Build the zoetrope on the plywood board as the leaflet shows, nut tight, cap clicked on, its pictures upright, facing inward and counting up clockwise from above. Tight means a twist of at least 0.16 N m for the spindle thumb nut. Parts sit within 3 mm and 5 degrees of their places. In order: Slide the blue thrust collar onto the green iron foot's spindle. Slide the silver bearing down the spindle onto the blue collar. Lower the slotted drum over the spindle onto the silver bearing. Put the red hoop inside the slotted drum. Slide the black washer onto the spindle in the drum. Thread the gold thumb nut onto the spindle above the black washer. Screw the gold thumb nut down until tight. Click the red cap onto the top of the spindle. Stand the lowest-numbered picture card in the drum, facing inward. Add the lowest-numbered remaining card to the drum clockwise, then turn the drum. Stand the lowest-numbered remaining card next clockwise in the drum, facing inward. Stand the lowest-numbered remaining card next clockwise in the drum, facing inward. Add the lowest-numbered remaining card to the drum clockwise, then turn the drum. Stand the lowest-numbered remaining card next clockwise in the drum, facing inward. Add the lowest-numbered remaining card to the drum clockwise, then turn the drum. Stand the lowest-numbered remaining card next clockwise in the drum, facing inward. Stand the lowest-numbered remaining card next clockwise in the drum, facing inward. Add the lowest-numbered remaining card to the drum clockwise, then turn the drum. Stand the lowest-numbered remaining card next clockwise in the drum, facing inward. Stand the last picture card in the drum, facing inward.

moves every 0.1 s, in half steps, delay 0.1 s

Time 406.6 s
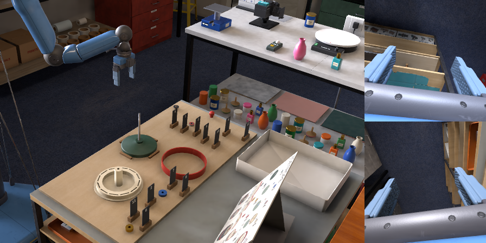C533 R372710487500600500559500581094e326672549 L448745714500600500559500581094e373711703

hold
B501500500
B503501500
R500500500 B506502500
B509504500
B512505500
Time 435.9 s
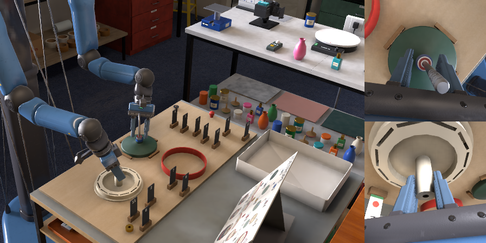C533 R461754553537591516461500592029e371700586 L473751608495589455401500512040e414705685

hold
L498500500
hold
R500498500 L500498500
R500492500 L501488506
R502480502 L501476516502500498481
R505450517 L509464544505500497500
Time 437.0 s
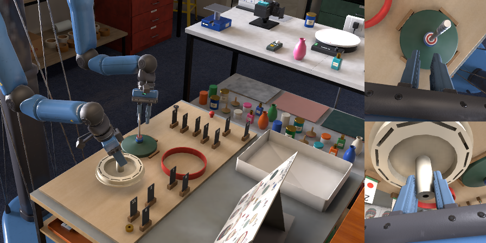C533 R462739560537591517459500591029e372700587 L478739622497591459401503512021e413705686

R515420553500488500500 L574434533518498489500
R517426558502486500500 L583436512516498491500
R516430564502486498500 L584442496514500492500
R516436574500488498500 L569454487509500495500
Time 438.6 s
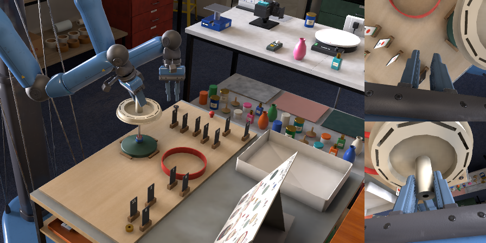C533 R474712611532591525439500579029e385696600 L505718627507596474401511512021e438699674

hold
hold
L500500502
hold
hold
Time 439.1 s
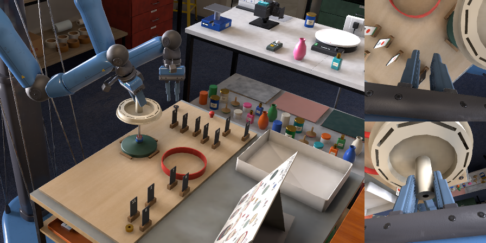C533 R474712611532591525439500579029e385696600 L505718627507596474401511512021e438699674

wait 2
R500500502
hold
R498502502
R498504502
R498506500
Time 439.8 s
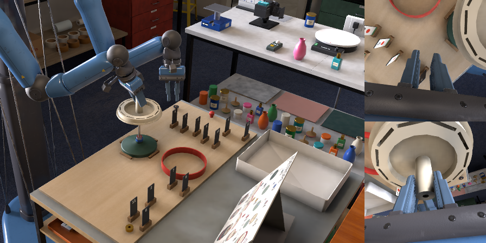C533 R474713611532591525439499579029e385696600 L505718627507596474401511512021e438699674

R498508500
R500510500
R500510500
R498508500
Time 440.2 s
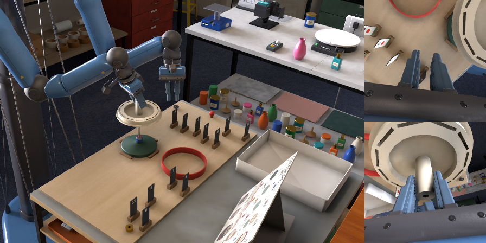C533 R474715611532591525439500579029e384696600 L505718627507596474401511512021e438699674

R498508500
R498508500
R500508500
R500508500
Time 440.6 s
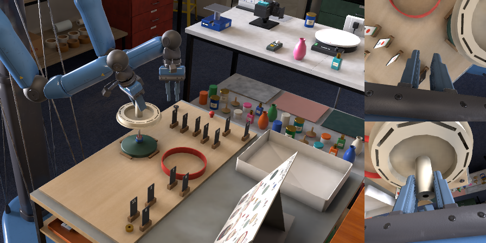C533 R474717611532591525439500579029e383697600 L505718627507596474401511512021e438699674

R498508500
R498508500
R498510500
R498510500
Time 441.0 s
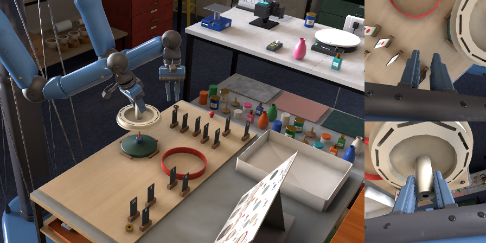C533 R474720611532591525439499579029e382697600 L505718627507596474401511512021e438699674

R498508502
hold
hold
hold
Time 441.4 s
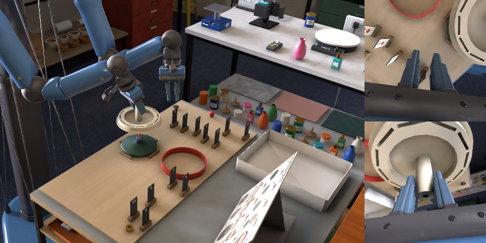C533 R474722612532591525439500579029e381697600 L505718627507596474401511512021e438699674

R500498500
R500502500
R498514500
R498526500
R498536500
R498542500
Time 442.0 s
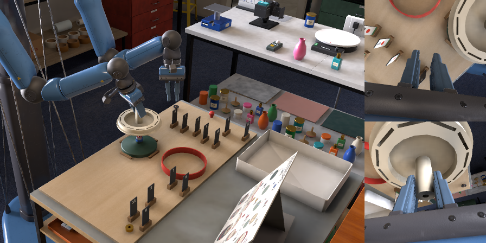C533 R474726612532591525439499579029e380698600 L505718627507596474401511512021e438699674

R498544500
R498542500
R498536500
R498526500
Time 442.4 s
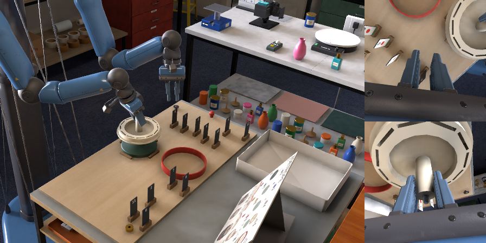C533 R474736612532591525439499579029e378699601 L505718627507596474401511512021e438699674

R498516500
R498510500500500500515
hold
hold
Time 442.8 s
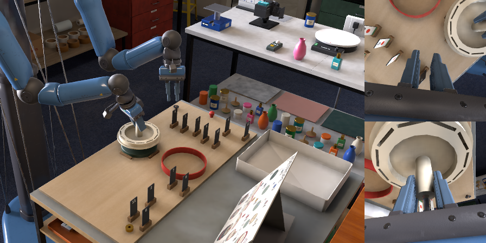C533 R474740612532591525439500579029e377699601 L505718627507596474401511512021e438699674

hold
hold
hold
hold
hold
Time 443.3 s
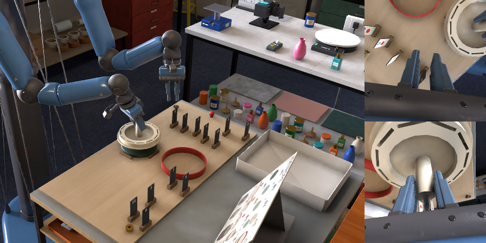C533 R474740612532591525439499579038e377699601 L505718627507596474401511512021e438699674

hold
hold
L499504496
L495516479
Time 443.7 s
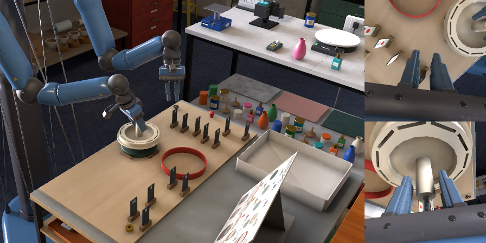C533 R474740611532591525439499579044e377699601 L505718627508596474401511512021e438699674

L493530460
L489542443502500502500
R498492498 L487552433503500505500
R490468490 L486556429503500507500
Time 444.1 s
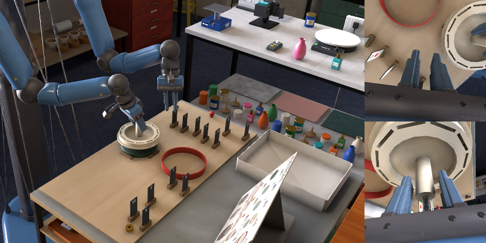C533 R474740612532591525439499579044e377699601 L503726617506597475401509512021e437699672

R480448476500500500496 L486556429503500509500
R473454447500498502500 L486554429503500507500
R469472418497496504500 L486554429501500506500
R470488404495496505500 L486554429501500506500
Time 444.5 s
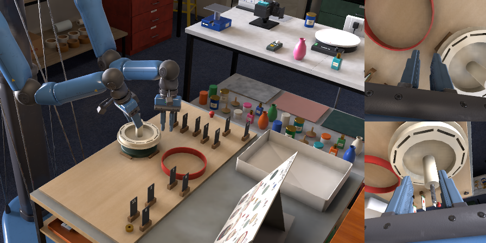C533 R469731603531592525438499578044e375700599 L500739601500597477401503513021e439697665

R470498400492494509500 L487552431501500504500
R471504398492492511500 L489544443
R470508400490490512500 L493530460
R470510400487490514500 L495514479
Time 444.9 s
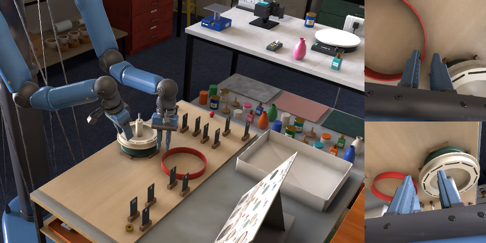C533 R463731580524595522434499575040e376699593 L497750588497598479401500513021e442693657

R470512400485488514500 L499502496500500500500
R470516400485488514500
R472518400485488514500
R472520400486490512500
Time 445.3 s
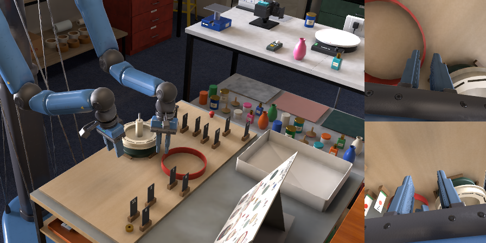C533 R456734558512598514427499569040e379697585 L497751586497598479401500513021e442692655

R473524398486490510500
R474528400486490510500
R474532404486492510500
R473538406489494506500
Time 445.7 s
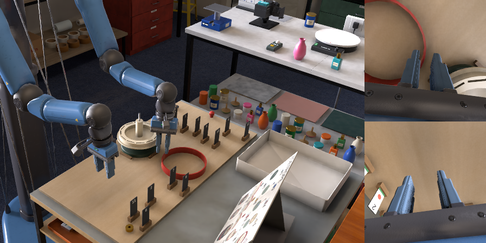C533 R450740536503600505422499563040e382693578 L497751586497598479401500513021e442693656

R477540411491494505500
R481536430
R488528451
R494514477498500500500
